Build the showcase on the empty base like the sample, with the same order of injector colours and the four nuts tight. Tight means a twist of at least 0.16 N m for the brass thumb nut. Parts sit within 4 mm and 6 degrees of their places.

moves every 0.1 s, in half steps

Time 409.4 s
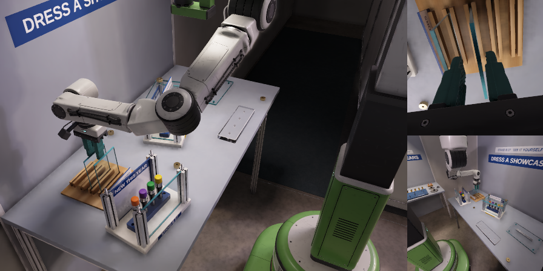C537 R408693471500600500409500541028e480622433

R500522500
hold
R500500500
hold
R502500499500500500472
hold
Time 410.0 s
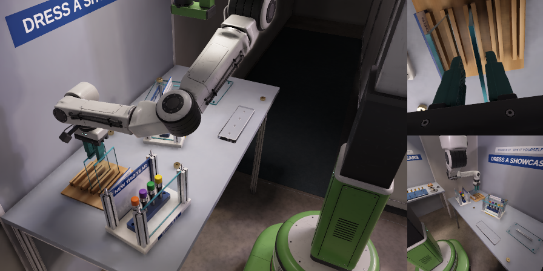C537 R408695471500600500409500541028e481624434

hold
R501498502
hold
hold
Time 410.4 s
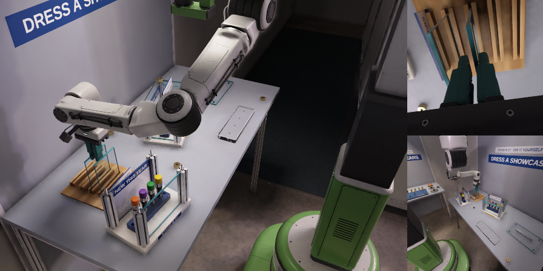C537 R408695471500600500409500541007e481624434

hold
hold
R500494500
R500468500e497480490
